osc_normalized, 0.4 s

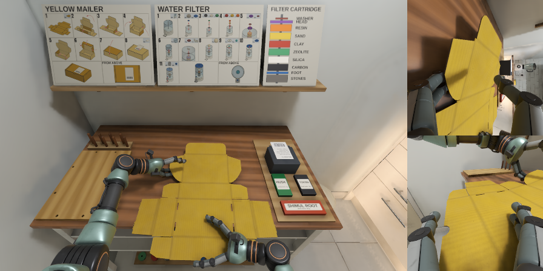R 366 -2 880, 28 93 -22, 96 -28 2, 126, tips 0 -74 146, 12 73 146, -12 72 146. L 650 115 927, 41 -76 -50, -2 -56 83, 70, tips 0 43 146, 12 -44 147, -12 -44 147. Base. Head 0 41. Camera 132 0 1564, 75 0 -66, 0 -100 0

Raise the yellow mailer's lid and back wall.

[0.002, 0.001, -0.001, 0.000, 0.000, 0.000, -1.00, 0.000, 0.000, 0.000, 0.000, 0.000, 0.000, 0.000, 0.000, 0.000, -0.158, -0.010, 0.168, 0.185, -0.398, -0.335, -0.10, 0.000, 0.000, 0.000, 0.000, 0.000, 0.000, 0.000, 0.000, 0.000, 0.000, 0.000, 0.000, 0.000, 0.000]
